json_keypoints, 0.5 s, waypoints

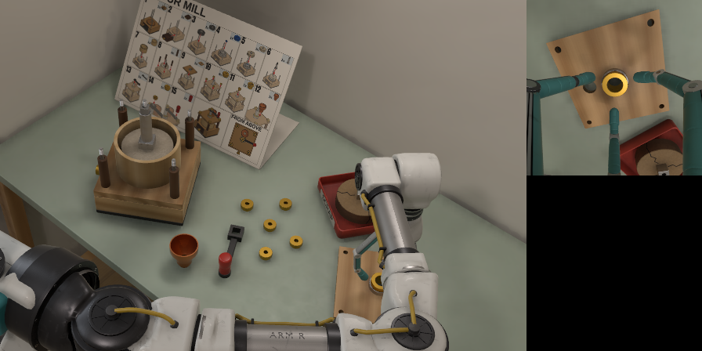R 590 -430 56, 0 0 -100, 38 92 0, 62, tips 0 -37 199, 32 19 200, -33 19 199. Camera -316 -581 1272, 61 29 -74, 50 -86 7
{"arm": {"points": [590.2, -429.9, 176.4, 574.3, -467.5, 56.4, 605.6, -391.9, 56.4], "thumb": [0.0, -36.9, 198.9], "index": [32.1, 18.9, 199.5], "middle": [-32.6, 18.8, 199.3]}}

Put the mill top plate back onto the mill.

{"arm": {"points": [590.9, -429.3, 144.0, 575.2, -467.2, 23.9, 606.0, -391.0, 24.0], "thumb": [0.0, -37.1, 198.9], "index": [32.3, 19.1, 199.5], "middle": [-32.8, 19.0, 199.4]}}
